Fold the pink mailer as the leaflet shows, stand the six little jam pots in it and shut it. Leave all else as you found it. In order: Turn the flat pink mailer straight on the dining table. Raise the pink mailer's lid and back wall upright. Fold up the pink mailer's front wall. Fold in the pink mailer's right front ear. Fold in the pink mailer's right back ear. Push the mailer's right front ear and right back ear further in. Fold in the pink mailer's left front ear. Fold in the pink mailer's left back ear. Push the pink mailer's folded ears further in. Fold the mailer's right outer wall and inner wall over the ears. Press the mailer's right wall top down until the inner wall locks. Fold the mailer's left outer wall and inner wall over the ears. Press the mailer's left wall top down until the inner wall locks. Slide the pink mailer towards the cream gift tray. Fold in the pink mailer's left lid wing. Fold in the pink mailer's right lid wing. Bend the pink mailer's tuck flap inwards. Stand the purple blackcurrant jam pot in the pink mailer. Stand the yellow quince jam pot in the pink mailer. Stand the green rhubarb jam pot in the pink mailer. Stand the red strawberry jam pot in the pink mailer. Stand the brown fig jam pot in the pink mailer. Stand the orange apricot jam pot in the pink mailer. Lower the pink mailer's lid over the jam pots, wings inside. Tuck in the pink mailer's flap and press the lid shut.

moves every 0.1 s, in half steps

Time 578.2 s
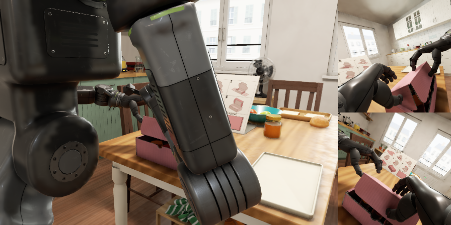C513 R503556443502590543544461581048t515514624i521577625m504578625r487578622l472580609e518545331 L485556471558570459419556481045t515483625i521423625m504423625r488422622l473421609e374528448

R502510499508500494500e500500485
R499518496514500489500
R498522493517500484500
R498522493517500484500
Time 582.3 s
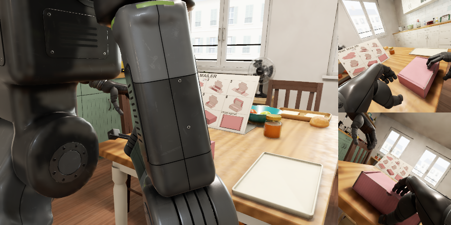C513 R499573437516579559535440572074t527490622i521578625m504580625r487579622l472580609e507547315 L462551481537588469410526465045t515483625i521423625m504423625r488422622l473421609e354503456

Rt491513502
Rt489523503m501498501 L501498496500502500500
Rt492520501m501497501 L503498497
Rt497511499
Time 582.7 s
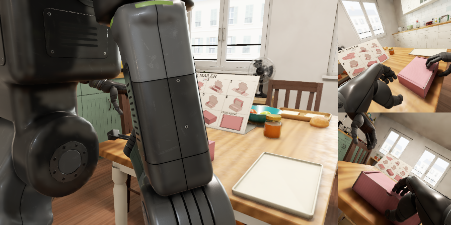C513 R498573437516579559535439571052t516512625i521578625m504580626r487579622l472580609e506547315 L462550481537588469410526466045t515483625i521423625m504423625r488422622l473421609e353503456

Rm500495500
R502500501t499497500i500505500m500501500r500505500l500505500 Lt500503500i500498500m500498500r500498500l500498500
R501488498t499490500i500511500m500508499r500511500l501508500 Lt500508500i500492500m500492500r500493500l500492500
R499472496t500485500i500515500m500514499r500515500l501510499 Lt500513500i500487500m500487500r500488500l500488499
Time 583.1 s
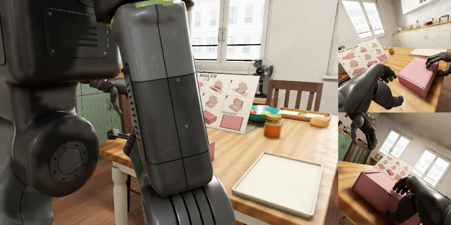C513 R498572437516579559535439571062t515508624i521586626m504585625r487587622l473588609e506547315 L462550481537588469410526466055t515488625i521418625m504418625r488417622l472414609e354503456

R499460496i500511500m500513500l500507499 Lt500515500i500485500m500485500r500486500l500488497
R501456490m500507500l500504499 L501498498502498501500
R504448480t500498500m500502500l499504499 L494492492509494505500i500496500l500497499
R511438468l500503499 L486484483518490509500
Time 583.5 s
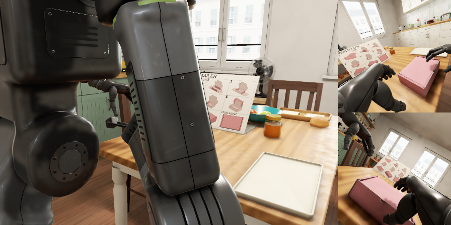C513 R498563434516579559535440571080t515499624i521594626m504595625r487594622l472594607e508546313 L461550480536589473410526465080t515501625i521406625m504406625r488406622l473407608e353501456

R525432457497496503500e550478471 L483478480522490511500
R541430452494494505500e577466471 L485478479521490508500
R568446453486486511500 L491486487513494504500
R592464458479480515500
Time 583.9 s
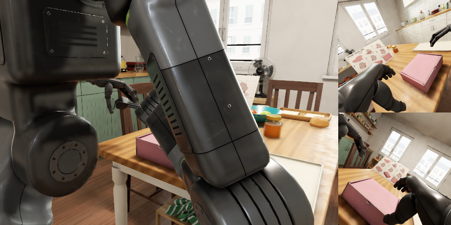C513 R507552425508583555533446577080t515499624i521594626m504595625r487594622l473596607e522540308 L458547477533593486411526463081t515501625i521406626m504405625r488405622l472405607e347493456

R607476463474474517500
R608480465473474519500
R606482464473474521500
R602482463473476521500
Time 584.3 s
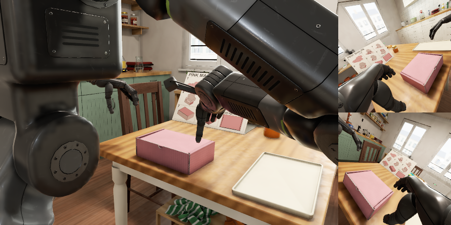C513 R527548417489591539524464590080t515499624i521594626m504595625r487595622l473596607e550515302 L458547477533593486411526463081t515501625i521406626m504405625r488405622l472405607e347493456

R586484469478480517500
R565486477483486514500
R535494487
R516496494
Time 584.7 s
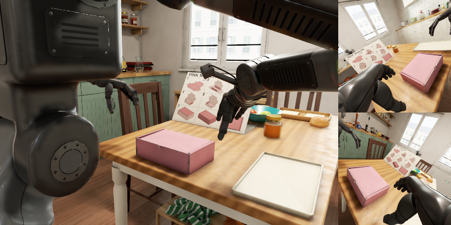C513 R537546413480593529519474595080t515499624i521594626m504595625r487595622l473596607e560496300 L458547477533593486411526463081t515501625i521406626m504405625r488405622l472405607e347493456

hold
R500500500
hold
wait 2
L499498498
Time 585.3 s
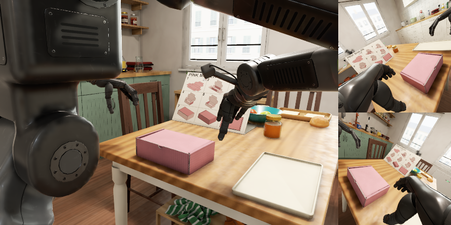C513 R537546413480593529519474595080t515499624i521594626m504595625r487595622l473596607e560495300 L458547477533593486411526463081t515501625i521406626m504405625r488405622l472405607e347493456

R499500502 L499498496
hold
R502500501
hold
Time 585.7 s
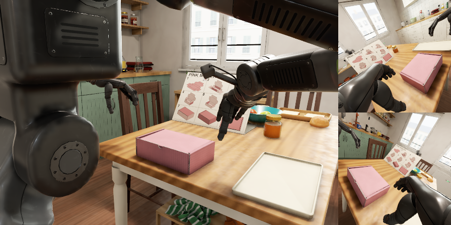C513 R537547413480593529519474595080t515499624i521594626m504595625r487595622l473596607e560496300 L458546477533593486411526463081t515501625i521406626m504405625r488405622l472405607e347493456

hold
hold
hold
hold
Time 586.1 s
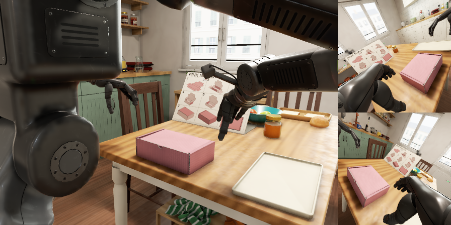C513 R537547413480593529519474595080t515499624i521594626m504595625r487595622l473596607e560495300 L458547477533593486411526463081t515501625i521406626m504405625r488405622l472405607e347493456

hold
hold
hold
hold
